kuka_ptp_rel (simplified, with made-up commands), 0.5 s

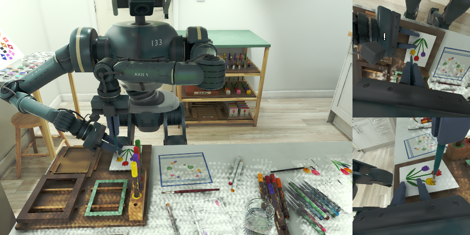R joints 14 63 -47 131 -89 43 -53, 274 -83 38, 0 83 -56, 100 0 0, 30. L joints 93 2 -89 102 92 -90 101, 327 -81 144, 1 0 -100, -1 100 0, 7. Torso joints 310. Base. Camera 1084 92 601, -88 4 -48, 4 100 0

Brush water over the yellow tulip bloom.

L: PTP_REL {A1 -0.13, A2 2.30, A3 0.03, A4 1.74, A5 -0.09, A6 -0.08, A7 -0.56}
L: GRIP(0.5)
